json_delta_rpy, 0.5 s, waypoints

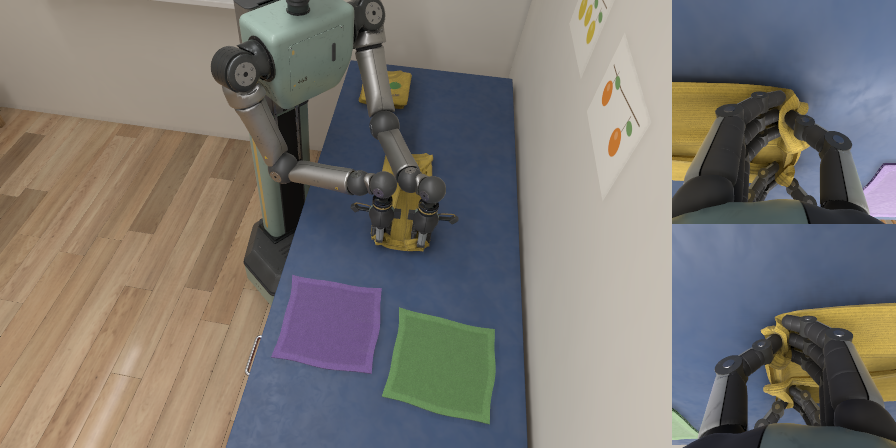R 509 -46 800, 2 3 -100, -66 75 1, 4, tips 0 -10 143, 23 7 145, 0 11 146, -23 9 145. L 604 38 800, 0 -2 -100, 65 -76 1, 3, tips 0 9 143, 23 -7 145, 0 -11 146, -23 -7 145. Base. Camera 1202 -803 2071, -49 41 -77, 63 77 0

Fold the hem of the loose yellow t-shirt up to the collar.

{"right": {"position": {"x": -0.6, "y": 1.3, "z": 17.9}, "rotation": {"roll": 1.7, "pitch": -1.5, "yaw": 0.4}, "grip": 0.00, "thumb": {"thumb_x": 0.0, "thumb_y": 7.9, "thumb_z": -3.2}, "index": {"index_x": 0.0, "index_y": -2.1, "index_z": -0.5}, "middle": {"middle_x": 0.0, "middle_y": -6.3, "middle_z": -1.8}, "ring": {"ring_x": 0.0, "ring_y": -1.1, "ring_z": -0.8}}, "left": {"position": {"x": -1.1, "y": 2.0, "z": 18.4}, "rotation": {"roll": -1.5, "pitch": -1.0, "yaw": 0.4}, "grip": 0.00, "thumb": {"thumb_x": 0.0, "thumb_y": -7.9, "thumb_z": -3.3}, "index": {"index_x": 0.0, "index_y": 2.8, "index_z": -1.1}, "middle": {"middle_x": 0.0, "middle_y": 7.0, "middle_z": -2.2}, "ring": {"ring_x": 0.0, "ring_y": 1.6, "ring_z": -0.6}}, "base": {"forward": 0.2, "left": -0.2, "turn_left": 0.0}}
